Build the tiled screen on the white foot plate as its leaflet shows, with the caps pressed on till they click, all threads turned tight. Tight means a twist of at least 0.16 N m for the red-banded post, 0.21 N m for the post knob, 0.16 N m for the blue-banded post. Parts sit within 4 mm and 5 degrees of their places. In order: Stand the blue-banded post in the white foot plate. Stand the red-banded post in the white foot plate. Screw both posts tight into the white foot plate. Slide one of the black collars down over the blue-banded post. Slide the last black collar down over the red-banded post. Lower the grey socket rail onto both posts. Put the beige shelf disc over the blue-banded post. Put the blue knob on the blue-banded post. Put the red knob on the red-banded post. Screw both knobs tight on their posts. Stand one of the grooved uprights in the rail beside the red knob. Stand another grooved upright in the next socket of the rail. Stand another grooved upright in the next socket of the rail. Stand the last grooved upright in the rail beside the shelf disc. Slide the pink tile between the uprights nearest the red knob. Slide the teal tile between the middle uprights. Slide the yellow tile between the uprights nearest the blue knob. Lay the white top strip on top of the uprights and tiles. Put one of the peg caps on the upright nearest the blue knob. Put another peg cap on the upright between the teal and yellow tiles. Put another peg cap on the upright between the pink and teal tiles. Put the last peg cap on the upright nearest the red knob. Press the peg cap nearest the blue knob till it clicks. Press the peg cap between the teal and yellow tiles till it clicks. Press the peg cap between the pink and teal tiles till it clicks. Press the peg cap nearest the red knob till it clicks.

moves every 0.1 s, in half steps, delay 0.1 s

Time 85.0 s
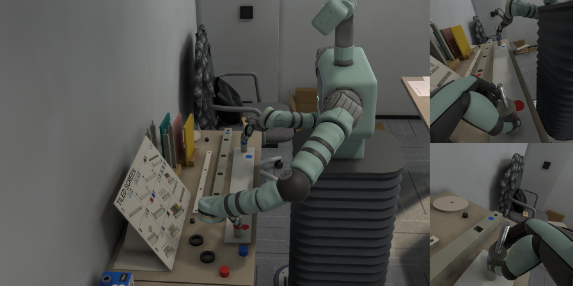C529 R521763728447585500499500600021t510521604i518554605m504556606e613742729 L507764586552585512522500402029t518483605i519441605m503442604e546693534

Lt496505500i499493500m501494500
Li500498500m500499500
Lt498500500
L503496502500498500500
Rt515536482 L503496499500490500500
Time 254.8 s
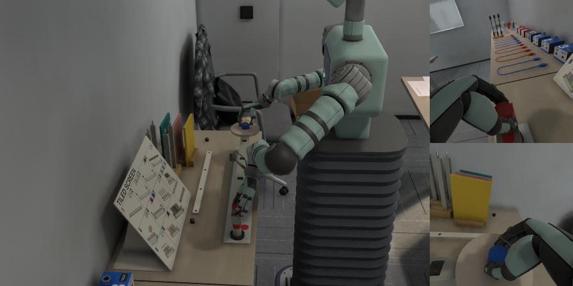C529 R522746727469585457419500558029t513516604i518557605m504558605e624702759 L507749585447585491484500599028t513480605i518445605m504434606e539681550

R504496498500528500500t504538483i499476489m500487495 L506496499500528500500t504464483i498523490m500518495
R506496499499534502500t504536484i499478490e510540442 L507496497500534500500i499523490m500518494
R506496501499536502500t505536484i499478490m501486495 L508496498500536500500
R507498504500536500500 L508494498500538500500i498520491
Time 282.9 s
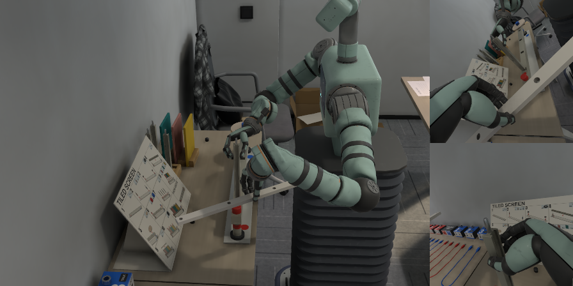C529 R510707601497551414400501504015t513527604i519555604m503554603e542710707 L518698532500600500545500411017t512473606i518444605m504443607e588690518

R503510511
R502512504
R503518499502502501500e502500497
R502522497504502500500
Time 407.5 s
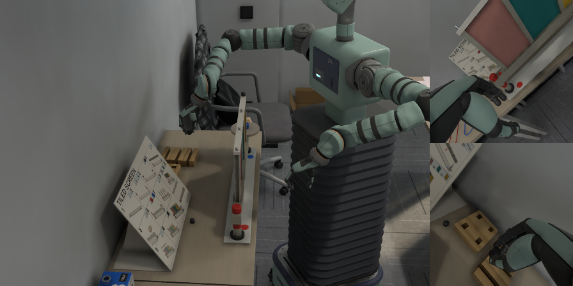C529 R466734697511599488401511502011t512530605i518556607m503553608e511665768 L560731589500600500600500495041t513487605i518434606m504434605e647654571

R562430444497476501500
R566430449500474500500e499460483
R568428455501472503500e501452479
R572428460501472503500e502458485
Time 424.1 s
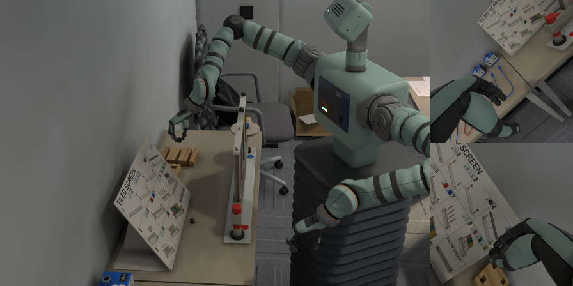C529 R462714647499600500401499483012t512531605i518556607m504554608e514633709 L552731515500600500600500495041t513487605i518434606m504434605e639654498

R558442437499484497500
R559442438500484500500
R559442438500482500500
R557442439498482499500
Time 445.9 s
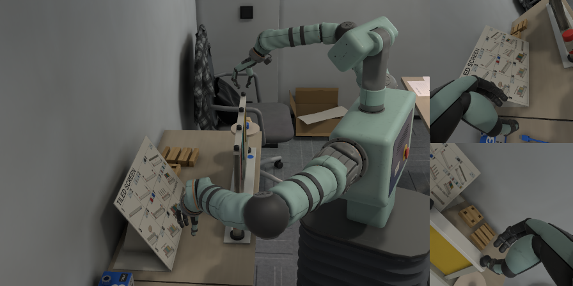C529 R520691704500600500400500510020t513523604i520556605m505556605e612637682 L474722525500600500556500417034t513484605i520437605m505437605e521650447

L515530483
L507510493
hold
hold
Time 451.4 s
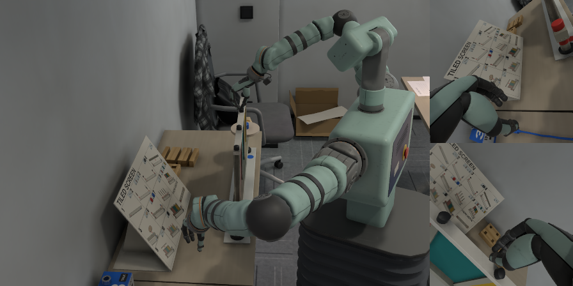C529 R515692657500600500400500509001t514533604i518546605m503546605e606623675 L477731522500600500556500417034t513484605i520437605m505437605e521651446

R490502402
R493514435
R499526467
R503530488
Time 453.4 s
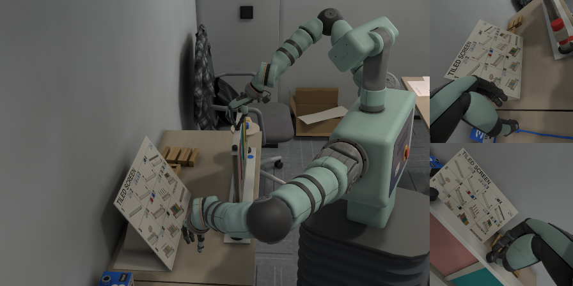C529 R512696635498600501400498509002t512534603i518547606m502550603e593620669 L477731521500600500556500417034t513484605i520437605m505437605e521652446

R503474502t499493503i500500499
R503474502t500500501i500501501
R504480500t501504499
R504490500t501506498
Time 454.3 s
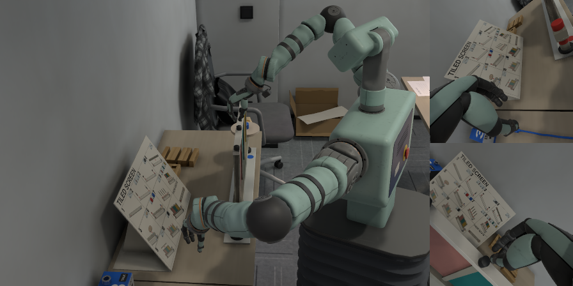C529 R512691635499600501400499509002t512532605i518547606m503547606e595618668 L477731521500600500556500417034t513484605i520437605m505437605e521651446

R503498502
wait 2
R503498499
R502500482
R500502462498500499500
R498504450
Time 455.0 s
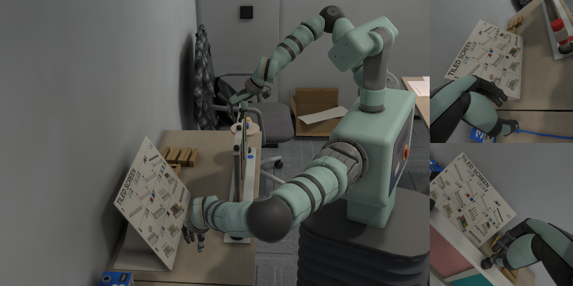C529 R512692632499600501400499509002t512532605i518547606m503547606e594618667 L477731521500600500556500417034t513484605i520437605m505437605e521651446

R499504445
R500504443
R500504443
R499504445e464488464
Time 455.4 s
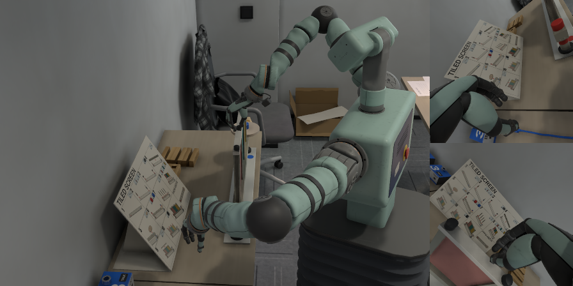C529 R511693620499600500400499509002t512532605i518547606m503547606e587616662 L477731521500600500556500417034t513484605i520437605m505437605e521651446

R499504445498500499500
R499504445
R499504448
R501502453
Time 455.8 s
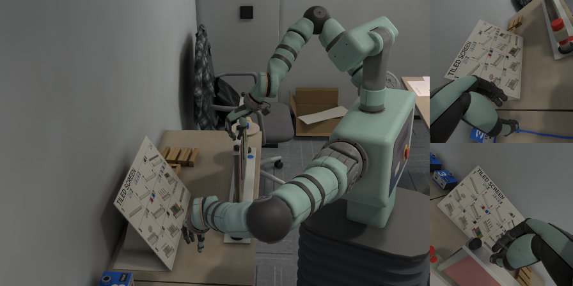C529 R510695607500600500400500509002t512532605i518547606m503547606e579614654 L477731521500600500556500417034t513484605i520437605m505437605e521651446

R500504462
R501512479
R501518494
R501526503
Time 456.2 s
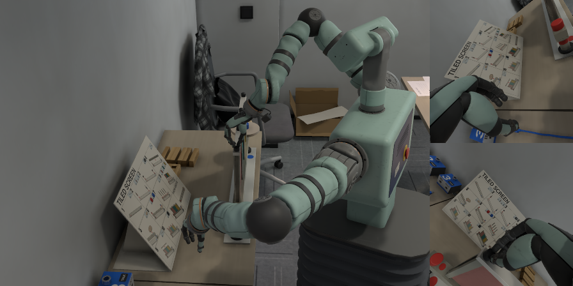C529 R509696600500600500400500509002t511532604i518547605m503547606e574614648 L477731521500600500556500417034t513484605i520437605m505437605e521651446

R502534504
R502532504499500497500t503500500
R502528504
R502506504t505500500i500499500
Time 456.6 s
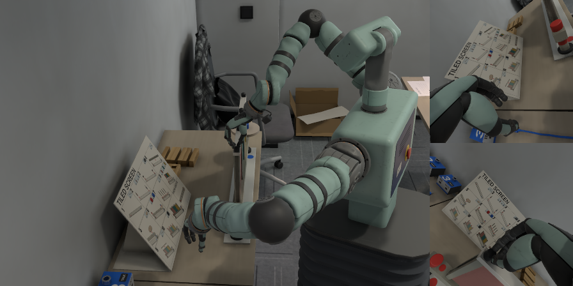C529 R509697600499600500400499509002t510532604i518547605m503547606e573615649 L477730521500600500556501417034t513484605i520437605m505437605e521652446

R505482503t505501500
R503482502t504500501
R504488500
R507492500
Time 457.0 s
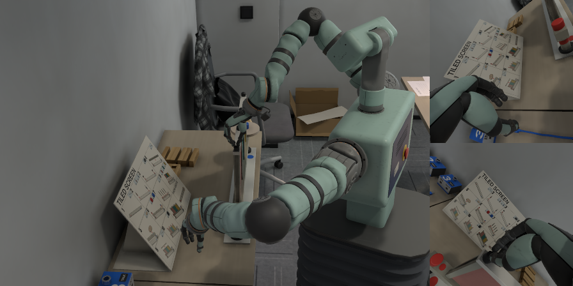C529 R509695601501600499400501509002t514532605i518546605m503547606e574614648 L476731521500600500556500417034t513484605i520437605m505437605e521652446

hold
hold
Rt499500500
R501498503
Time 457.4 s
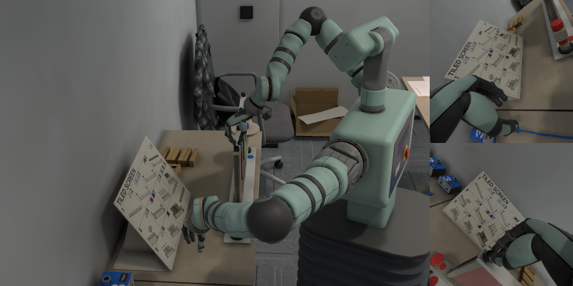C529 R510695600500600500400500509002t514532605i518546605m503547606e575613648 L477731521500600500556500417034t513484605i520437605m505437605e521651446

R501498503
hold
hold
R498476499496498502500t499498500i502503500m502502500
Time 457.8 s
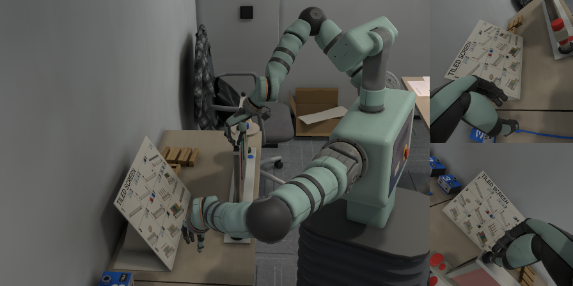C529 R509695601500600500400500509002t514532605i518546605m503547606e575613649 L477731521500600500556500417034t513484605i520437605m505437605e521651446

R489456498491498506500t499492500i502508500m502508500
R475456494484494511500t499487500i502513500m502513500
R461464490475490518500t500483499i501517500m501517499
R455468489471490520500t500482499i500518500m500518500
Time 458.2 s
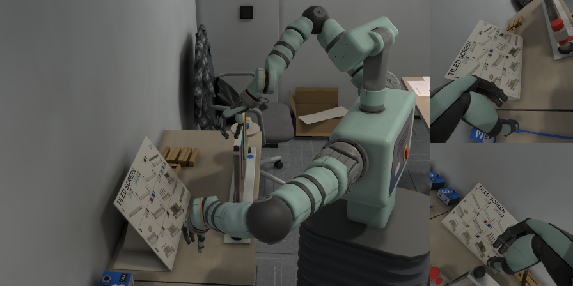C529 R504687599494599490400495506021t513523605i520556605m505556606e577613651 L477731521500600500556500417034t513484605i520437605m505437605e521651446

R454466491470490522500t500483500i500517500m500517500
R457464497472488523500t500488500
R459462505471490524500e503538533
R462458516472492527500e507542535
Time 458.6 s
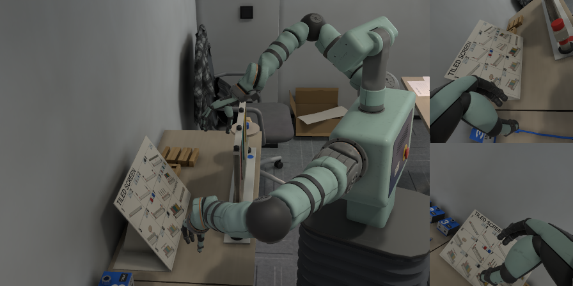C529 R493679597480593468402480500058t513504605i520575605m505575605e577621659 L477731521500600500556500417034t513484605i520437605m505437605e521651446

R463456529475492529500
R465456537478492529500
R467454546477494530500
R472458560478496531500
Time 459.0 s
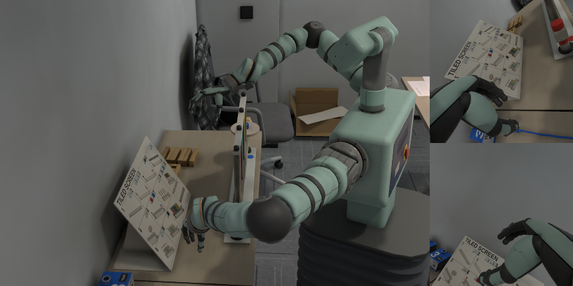C529 R485671602467581452407462500060t513503605i520575605m505576605e579630666 L477731521500600500556500417034t513484605i520437605m505437605e521651446

R476460577482498533500
R483464588485498535500
R492470596488500535500
R503478603492502532500
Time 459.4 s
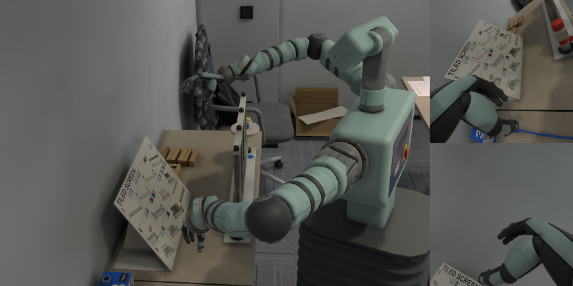C529 R478661620448561440421438505060t513503605i520575605m505576605e584643675 L477731521500600500556500417034t513484605i520437605m505437605e521651446

R510488605497502531500
R518494605500502531500
R525500605500504526500
R533508603505506522500
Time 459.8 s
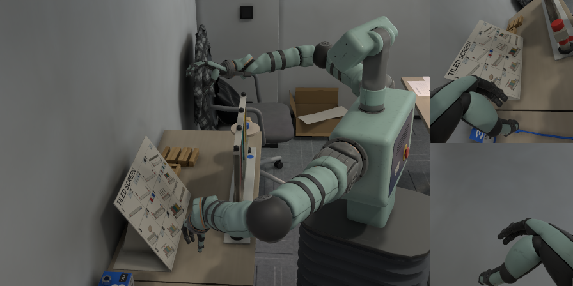C529 R479659640436548440436424507060t513503605i520575605m505576605e592654680 L477731521500600500556500417034t513484605i520437605m505437605e521651446

R539516597507504519500
R544520593508504517500
R548522590509504515500
R554528587512504512500
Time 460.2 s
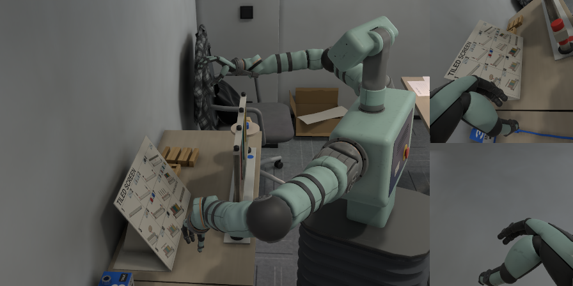C529 R487662663428541445448415505060t513503605i520575605m505576605e602659684 L477731521500600500556500417034t513484605i520437605m505437605e521651446

R560534582514504508500
R562534578515504507500
R564534575514504504500
R567536570513504501500
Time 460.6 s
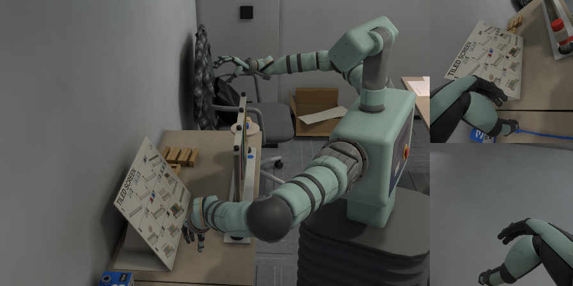C529 R501670684422541452455411496060t513503605i520575605m505576605e611662686 L477731522500600500556500417034t513484605i520437605m505437605e521651446

R572538566514502499500
R575540561515502498500
R578540557515502495500
R580538554513500494500
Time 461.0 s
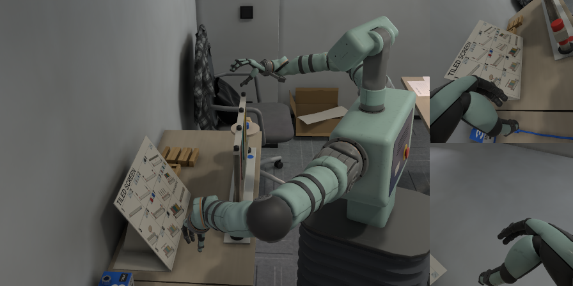C529 R517680699422547459454412487060t513503605i520575605m505576605e620663687 L477731522500600500556500417034t513484605i520437605m505437605e521651446

R582538553513500494500
R586536548512500491500
R588534540510500487500
R587532537510500487500
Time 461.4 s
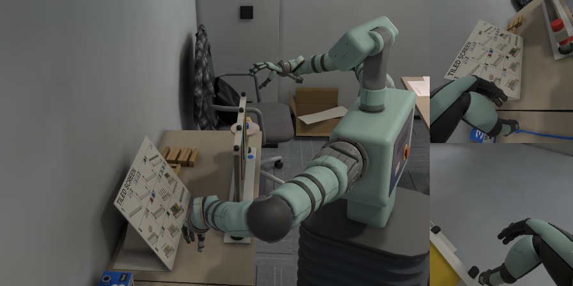C529 R533688710424554463450416480060t513503605i520575605m505576605e628663686 L477731522500600500556500417034t513484605i520437605m505437605e521651446

R584530535510500487500
R568524528506500490500
R548516518504500493500e507496500
R524506507503498495500
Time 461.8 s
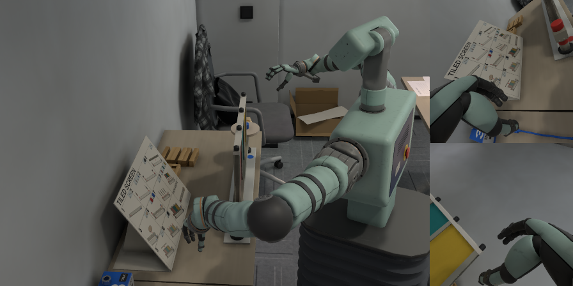C529 R552696718429563467442422475060t513503605i520575605m505576605e634663686 L477731522500600500556500417034t513484605i520437605m505437605e521651446

hold
hold
hold
hold
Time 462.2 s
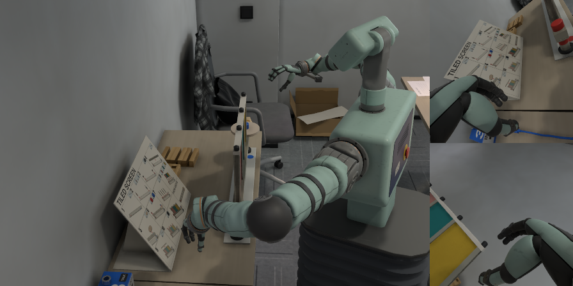C529 R554697719431564467441423474060t513503605i520575605m505576605e634662686 L477731522500600500556500417034t513484605i520437605m505437605e521652446

hold
R502496497
R503496495
hold
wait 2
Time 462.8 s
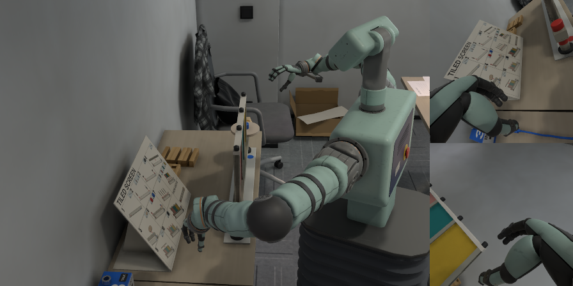C529 R554697719431564467441423473060t513503605i520575605m505576605e635662686 L477731522500600500556500417034t513484605i520437605m505437605e521652446

hold
hold
hold
hold
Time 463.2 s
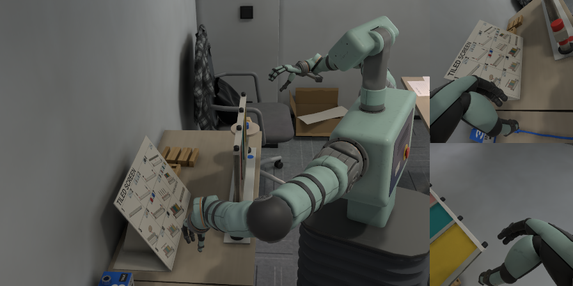C529 R554697719431564467441423474060t513503605i520575605m505576605e635662686 L477731522500600500556500417034t513484605i520437605m505437605e521652446

hold
hold
hold
hold
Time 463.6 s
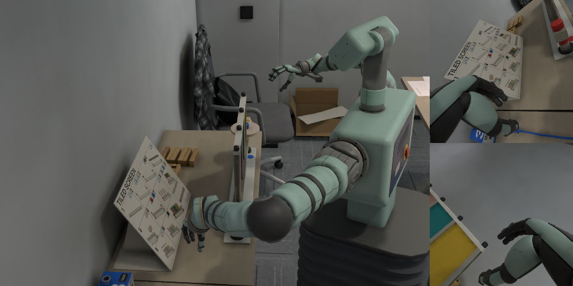C529 R554697719431564467441423474060t513503605i520575605m505576605e635662686 L477731522500600500556500417034t513484605i520437605m505437605e521652446

done
